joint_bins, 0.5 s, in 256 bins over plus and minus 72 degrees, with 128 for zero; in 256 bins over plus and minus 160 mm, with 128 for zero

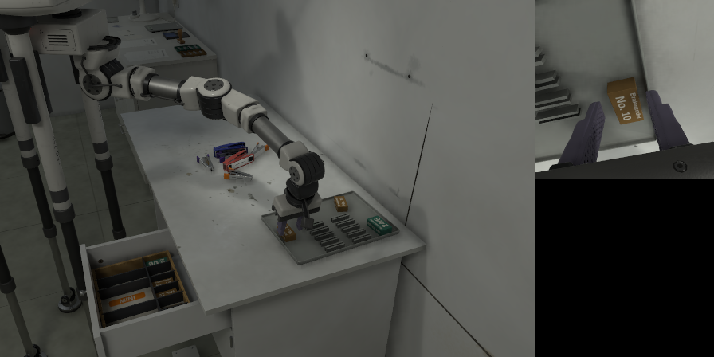R joints 10 90 106 42 82 98 9, 802 -286 186, -16 29 -94, -87 -50 0, 43. Torso joints 599. Base. Camera 844 -1330 942, -8 86 -50, 100 9 0

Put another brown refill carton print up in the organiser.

131 125 129 123 129 126 130 100 134 128 128 128
